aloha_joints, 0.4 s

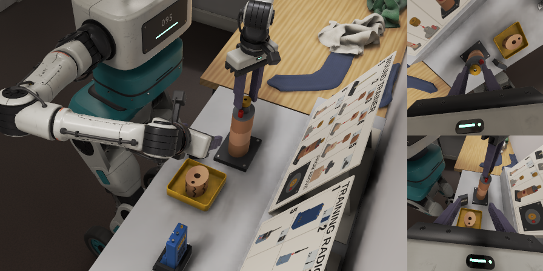R joints -54 113 58 92 153 -82 100, 421 -229 227, -13 76 -64, 99 16 0, 80. L joints 121 4 -102 79 -58 88 50, 432 -32 204, 0 0 -100, -35 -94 0, 40. Torso joints 329. Base. Camera 855 -932 1071, -36 60 -72, 83 56 5
[2.116, 0.077, -1.774, 1.378, -1.005, 1.541, 0.878, 0.31, -0.934, 1.981, 1.020, 1.609, 2.670, -1.427, 1.745, 0.63, 0.329, 0.000, 0.000, 0.000]

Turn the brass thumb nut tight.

[2.150, 0.070, -1.819, 1.376, -0.961, 1.513, 1.225, 0.00, -0.934, 1.980, 1.019, 1.609, 2.670, -1.426, 1.745, 0.63, 0.329, 0.000, 0.000, 0.000]
